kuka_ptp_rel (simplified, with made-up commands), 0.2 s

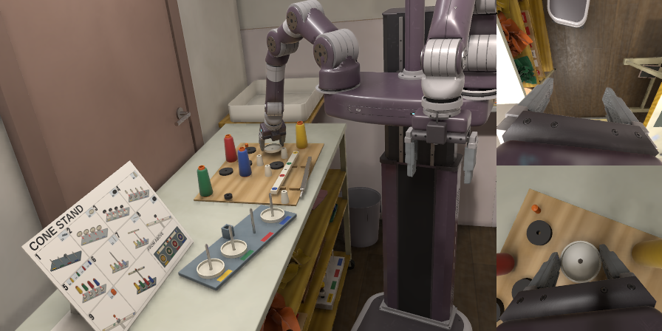R joints 118 58 50 56 -150 16 -16, -196 -603 44, -34 -35 -87, -72 69 0, 74. L joints -1 26 9 103 0 43 1, 456 180 347, 0 0 -100, 0 100 0, 94. Torso joints 889. Base. Camera 1331 353 795, -74 -53 -42, -52 84 -13

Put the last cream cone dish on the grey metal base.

R: PTP_REL {A1 -0.05, A2 -8.97, A3 0.86, A4 7.10, A5 2.08, A6 -0.85, A7 -2.10}
R: GRIP(71.7)
